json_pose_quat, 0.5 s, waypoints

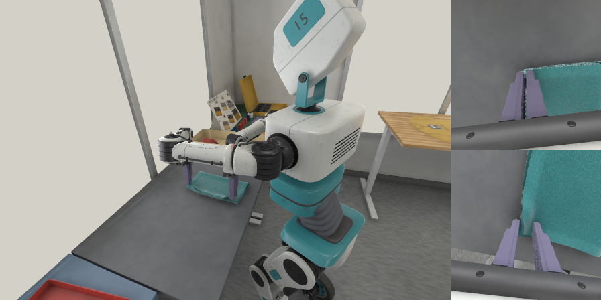R 293 162 42, -8 15 -99, 44 -88 -17, 22. L 537 256 36, -6 13 -99, 41 -90 -15, 4. Base. Camera -271 631 676, 69 -54 -47, -64 -77 -6
{"right": {"position": [0.293, 0.162, 0.042], "rotation": [0.083, -0.970, -0.228, 0.020], "gripper": 0.022}, "left": {"position": [0.537, 0.256, 0.036], "rotation": [0.073, -0.975, -0.209, 0.017], "gripper": 0.004}, "base": [0.000, 0.000, 0.000]}

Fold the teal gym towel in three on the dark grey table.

{"right": {"position": [0.295, 0.158, 0.042], "gripper": 0.000}, "left": {"position": [0.537, 0.257, 0.036], "rotation": [0.072, -0.975, -0.209, 0.017], "gripper": 0.000}}
